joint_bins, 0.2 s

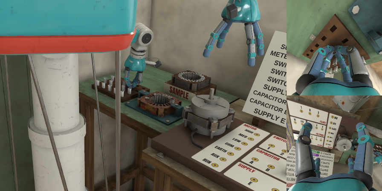R joints 82 22 -80 88 84 -82 -8, 419 -6 322, 0 0 -100, 0 100 0, 126, tips 0 -73 123, 72 0 123, 0 72 123, -72 0 123. L joints 3 17 17 76 4 -86 102, 314 522 39, -9 19 -98, 49 -85 -21, 12, tips 0 13 123, 8 0 124, 0 -13 123, -9 0 124. Torso joints 681. Base. Camera -24 -689 534, 28 87 -40, 96 -28 6

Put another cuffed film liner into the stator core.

128 128 128 128 128 128 128 255 128 128 128 128 128 128 128 128 128 128 128 128 128 128 128 129 128 127 128 0 128 127 128 126 128 127 128 130 127 131 128 127 128 128 128 128
